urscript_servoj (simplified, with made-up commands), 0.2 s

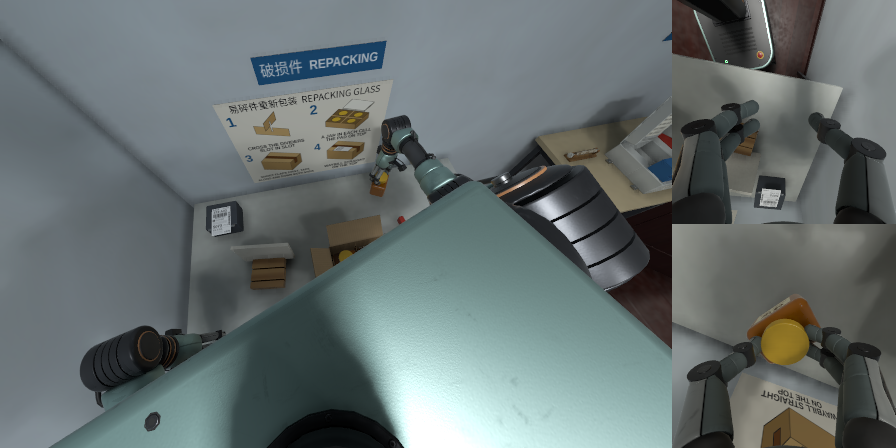R joints 17 32 64 31 -85 -114, 481 -499 130, 0 0 -100, -18 98 0, 43, tips 0 -30 145, 12 29 146, -12 30 146. L joints -28 10 140 9 -111 -94, 251 255 228, -1 1 -100, 22 98 1, 55, tips 0 36 145, 12 -35 146, -12 -35 147. Torso joints 880. Base. Camera 105 -37 860, 37 -24 -90, -54 -84 0
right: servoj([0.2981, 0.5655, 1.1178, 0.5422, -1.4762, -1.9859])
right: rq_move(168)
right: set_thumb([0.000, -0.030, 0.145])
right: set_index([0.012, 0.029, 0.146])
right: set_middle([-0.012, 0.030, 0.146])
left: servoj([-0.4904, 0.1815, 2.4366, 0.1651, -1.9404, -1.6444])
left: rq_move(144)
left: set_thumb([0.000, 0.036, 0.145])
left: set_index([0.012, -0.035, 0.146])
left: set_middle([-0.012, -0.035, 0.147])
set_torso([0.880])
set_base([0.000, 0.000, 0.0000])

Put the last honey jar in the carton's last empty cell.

right: servoj([0.2574, 0.5122, 1.3116, 0.4922, -1.6083, -1.8566])
right: rq_move(199)
right: set_thumb([0.000, -0.007, 0.137])
right: set_index([0.012, 0.011, 0.141])
right: set_middle([-0.012, 0.012, 0.141])
left: servoj([-0.4919, 0.1895, 2.4355, 0.1732, -1.9367, -1.6379])
left: rq_move(143)
left: set_index([0.012, -0.036, 0.147])
left: set_middle([-0.012, -0.036, 0.147])
set_base([0.000, 0.000, 0.0001])
